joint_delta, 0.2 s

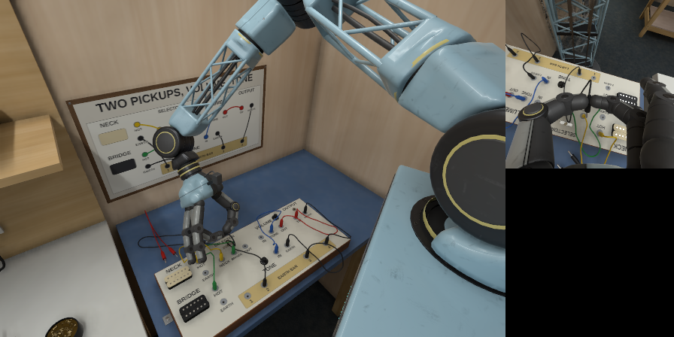R joints 38 71 43 104 -34 71 -57, 490 -11 172, -70 17 -70, 15 99 8, 2, tips 0 -14 157, 30 96 176, 0 10 160, -30 95 176. Torso joints 779. Base. Camera 182 341 724, 44 -68 -59, -84 -55 2

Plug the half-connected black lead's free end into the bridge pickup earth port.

R458534495488517555488498t500517489i500499501m500473480r500501499 B500500500
